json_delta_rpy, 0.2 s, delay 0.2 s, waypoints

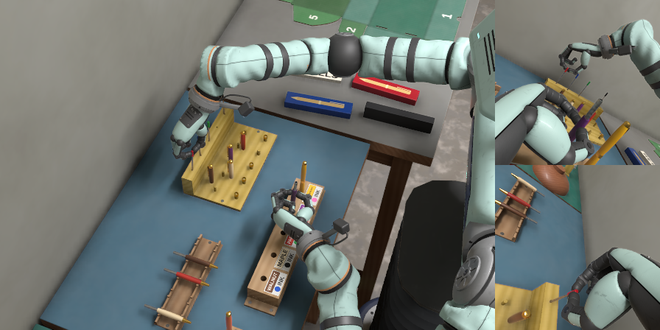R 640 -15 964, 0 0 -100, 61 79 0, 0, tips 15 30 90, 16 44 91, 6 36 58. L 418 21 960, 5 -99 -13, -100 -5 -1, 1, tips 15 -29 90, 16 -47 91, 5 -37 54. Base. Camera 319 777 1999, 15 -60 -78, -97 -24 0

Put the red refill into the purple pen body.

{"right": {"position": {"x": -0.6, "y": -0.3, "z": 32.5}, "rotation": {"roll": -0.2, "pitch": 0.4, "yaw": -0.7}, "grip": 0.01, "thumb": {"thumb_x": 0.0, "thumb_y": 4.0, "thumb_z": -1.0}, "index": {"index_x": 0.9, "index_y": -2.4, "index_z": -1.6}, "middle": {"middle_x": 0.0, "middle_y": 1.1, "middle_z": -3.6}}, "left": {"position": {"x": 0.0, "y": -0.1, "z": 0.0}, "grip": 0.00, "thumb": {"thumb_x": -0.3, "thumb_y": -3.2, "thumb_z": -1.6}, "index": {"index_x": 0.0, "index_y": 2.5, "index_z": -1.3}, "middle": {"middle_x": 0.0, "middle_y": 0.0, "middle_z": -0.1}}, "base": {"forward": 0.0, "left": 0.1, "turn_left": 0.0}}
